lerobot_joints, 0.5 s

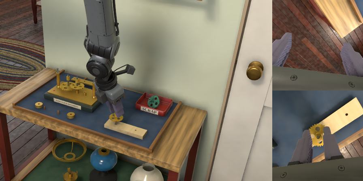R joints 39 89 -100 102 -12 -22 -59, 279 -570 82, 30 -16 -94, -49 -87 -1, 24. L joints 74 17 -94 99 -75 -14 -63, 393 -10 218, -2 -16 -99, -79 -60 11, 94. Torso joints 548. Base. Camera -637 -917 723, 83 26 -50, 33 -94 6
{"right_j1.pos": 38.8, "right_j2.pos": 89.2, "right_j3.pos": -99.8, "right_j4.pos": 101.8, "right_j5.pos": -12.3, "right_j6.pos": -21.5, "right_j7.pos": -59.2, "right_grip.pos": 26, "left_j1.pos": 73.6, "left_j2.pos": 16.6, "left_j3.pos": -93.7, "left_j4.pos": 99.4, "left_j5.pos": -75.1, "left_j6.pos": -14.4, "left_j7.pos": -62.7, "left_grip.pos": 100, "t1.pos": 547.8, "forward.pos": 0.0, "left.pos": 0.0, "turn_left.pos": 0.0}

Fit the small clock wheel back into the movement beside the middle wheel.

{"right_j1.pos": 38.3, "right_j2.pos": 87.8, "right_j3.pos": -100.0, "right_j4.pos": 100.6, "right_j5.pos": -11.6, "right_j6.pos": -22.2, "right_j7.pos": -59.3, "right_grip.pos": 0, "left_j1.pos": 73.6, "left_j2.pos": 16.7, "left_j3.pos": -93.7, "left_j4.pos": 99.4, "left_j5.pos": -75.1, "left_j6.pos": -14.4, "left_j7.pos": -62.8, "left_grip.pos": 100, "t1.pos": 547.8, "forward.pos": -0.1, "left.pos": -0.1, "turn_left.pos": 0.0}
